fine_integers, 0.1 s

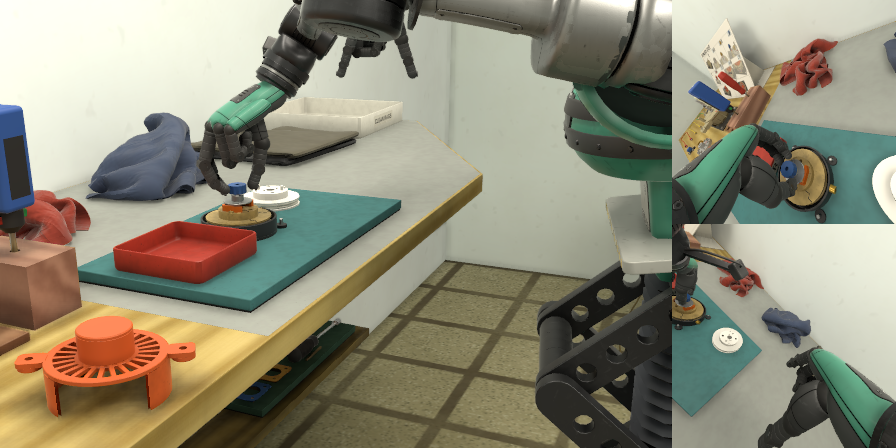R 429 -279 207, 0 0 -100, 100 0 0, 72, tips 15 -12 123, 16 105 124, 6 44 74, -10 40 67, -22 39 60. L 560 20 88, -1 1 -100, -80 -60 0, 27, tips 14 -26 124, 24 -67 125, 6 -68 126, -10 -42 57, -22 -41 51. Base. Camera 170 1009 339, 24 -93 -28, -97 -24 -2
42883,-27940,20698,-22196,-22221,5,7186,1513,-1230,12299,1559,10546,12382,592,4366,7437,-1010,3982,6651,-2169,3921,6009,55996,2043,8770,-28059,14064,160,2661,1393,-2583,12418,2371,-6736,12525,552,-6751,12563,-1000,-4167,5663,-2185,-4123,5131,0,0,0

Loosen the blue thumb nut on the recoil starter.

42892,-27938,20705,-22206,-22226,13,7179,1492,-1201,12307,1574,10564,12422,591,4364,7426,-990,4037,6716,-2098,3924,6083,55897,2058,8851,-23587,20774,229,3191,1502,-2315,12416,2365,-6937,12522,652,-7051,12563,-1000,-4067,6363,-2185,-4023,5531,-1,18,0
